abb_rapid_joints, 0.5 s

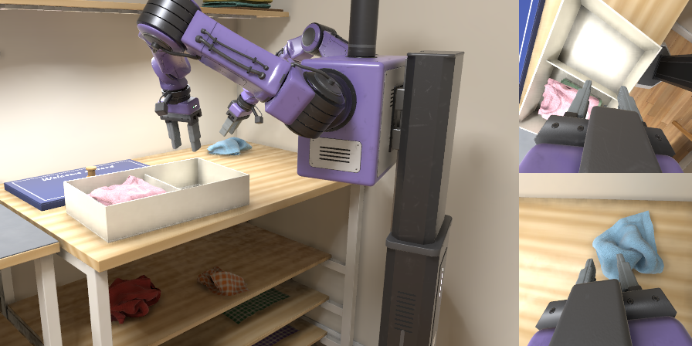R joints 122 31 -3 64 17 -26 -32, 688 -503 95, 58 -2 -81, -4 -100 0, 41. L joints 128 32 54 105 -33 -70 -17, 474 70 176, 0 -24 -97, -100 2 0, 50. Torso joints 712. Base. Camera -259 1114 455, 43 -86 -27, -89 -45 1
T_ROB_R: MoveAbsJ [122.2,30.8,-3.3,64.3,17.1,-26.0,-31.7], vmax, fine, tool0;
T_ROB_R: g_MoveTo 41.0;
T_ROB_L: MoveAbsJ [128.2,32.1,54.1,105.3,-33.2,-69.7,-17.4], vmax, fine, tool0;
T_ROB_L: g_MoveTo 50.5;
Set_torso [712.3];
Set_base [0.0,0.0,0.0];

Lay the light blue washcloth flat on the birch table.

T_ROB_R: MoveAbsJ [107.1,33.2,8.1,47.7,19.7,-32.6,-40.0], vmax, fine, tool0;
T_ROB_R: g_MoveTo 37.0;
T_ROB_L: MoveAbsJ [128.3,32.1,54.1,105.3,-33.1,-69.8,-17.4], vmax, fine, tool0;
